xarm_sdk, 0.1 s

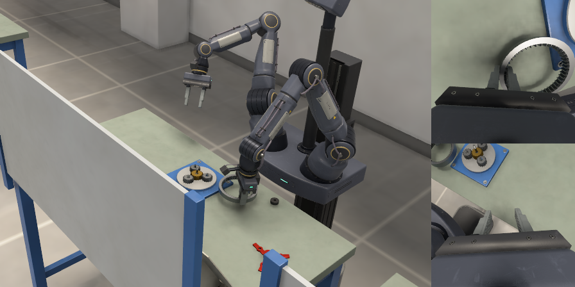R 299 -364 176, 47 33 -82, 57 -82 0, 48. L 446 90 32, 1 -9 -100, -50 -86 7, 14. Base. Camera 1565 1103 1208, -59 -61 -53, -74 67 5
right.set_servo_cartesian([299.2, -364.2, 176.2, 179.7, -35.2, 35.1])
right.set_gripper_position(372)
left.set_servo_cartesian([445.9, 89.7, 32.0, 175.9, -3.0, -29.8])
left.set_gripper_position(106)
base.move(0.0, 0.0, 0.0)

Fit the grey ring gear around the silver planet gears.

right.set_servo_cartesian([299.4, -364.1, 176.0, 179.7, -35.2, 35.2])
left.set_servo_cartesian([446.4, 89.6, 38.8, 175.2, -3.0, -29.7])
left.set_gripper_position(0)
